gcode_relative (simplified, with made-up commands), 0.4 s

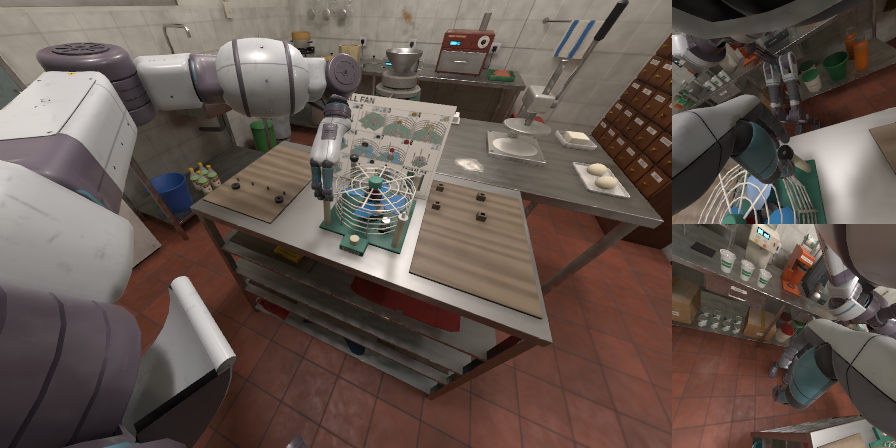R 620 -439 284, 0 0 -100, -100 9 0, 36, tips 21 30 153, 30 86 155, 6 86 155. L 544 423 145, 0 -1 -100, 80 60 -1, 32, tips 21 -32 153, 30 -85 155, 5 -85 154. Base. Head 45 45. Camera 215 57 496, 50 50 -70, 71 -71 0

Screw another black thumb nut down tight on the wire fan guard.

T1 G91 G1 X0.0 Y0.0 Z0.0 A0.0 B0.0 C0.0 S35.6
T2 G91 G1 X-1.4 Y-0.3 Z-0.4 A0.3 B0.0 C36.4 S35.0
T2 M100 (thumb) 1.4 -0.4 0.2
T2 M100 (middle) -0.2 2.1 0.1
